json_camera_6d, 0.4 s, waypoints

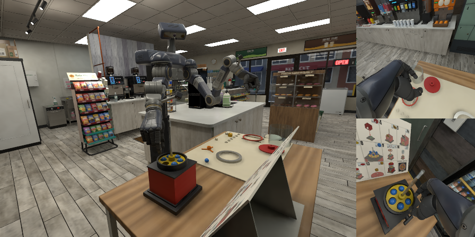R -62 106 592, 18 96 21, -11 23 -97, 18, tips 15 23 125, 15 70 126, 6 43 73, -10 41 65, -22 40 58. L 439 -164 962, 2 98 -22, -100 2 -1, 16, tips 15 -25 124, 15 -68 125, 6 -43 75, -10 -40 66, -21 -39 59. Base. Camera 1314, -4 -97 -22
{"right": {"position": [-0.062, 0.106, 0.592], "rotation": [0.978, -0.148, -0.150, -0.114, 0.228, -0.967], "gripper": 0.018, "thumb": [0.015, 0.023, 0.125], "index": [0.015, 0.070, 0.126], "middle": [0.006, 0.043, 0.073], "ring": [-0.010, 0.041, 0.065], "little": [-0.022, 0.040, 0.058]}, "left": {"position": [0.439, -0.164, 0.962], "rotation": [0.004, -0.219, -0.976, -1.000, 0.023, -0.009], "gripper": 0.016, "thumb": [0.015, -0.025, 0.124], "index": [0.015, -0.068, 0.125], "middle": [0.006, -0.043, 0.075], "ring": [-0.010, -0.040, 0.066], "little": [-0.021, -0.039, 0.059]}, "base": [0.000, 0.000, 0.000]}

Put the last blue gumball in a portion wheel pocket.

{"right": {"position": [-0.048, 0.083, 0.663], "rotation": [0.976, -0.152, -0.155, -0.109, 0.274, -0.955], "gripper": 0.020, "thumb": [0.015, 0.021, 0.125], "index": [0.015, 0.071, 0.126], "middle": [0.006, 0.043, 0.074], "ring": [-0.010, 0.040, 0.066], "little": [-0.021, 0.039, 0.060]}, "left": {"position": [0.439, -0.164, 0.963], "rotation": [0.004, -0.219, -0.976, -1.000, 0.024, -0.009], "gripper": 0.016, "thumb": [0.015, -0.025, 0.124], "index": [0.015, -0.068, 0.125], "middle": [0.006, -0.043, 0.075], "ring": [-0.010, -0.040, 0.065], "little": [-0.021, -0.039, 0.059]}, "base": [0.000, 0.000, 0.000]}
